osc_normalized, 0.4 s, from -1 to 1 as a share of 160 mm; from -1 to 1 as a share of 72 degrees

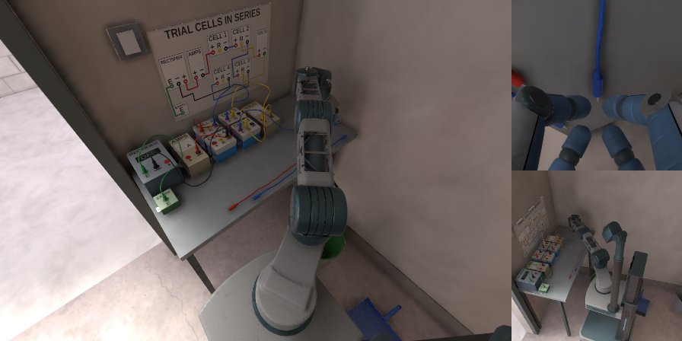R 500 -622 59, -8 -45 -89, 32 -86 40, 23, tips 0 -21 157, 21 0 157, 0 21 157, -21 0 158. Base. Head -34 50. Camera 3 119 696, 53 -36 -77, -56 -83 0

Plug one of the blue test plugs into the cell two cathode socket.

[0.011, -0.013, -0.142, 0.000, -0.002, -0.003, 0.71, 0.000, 0.000, 0.000, 0.000, 0.000, 0.000, 0.000, 0.000, 0.000, 0.000, 0.000, 0.000, 0.000, 0.000, 0.000, 0.000, 0.000]
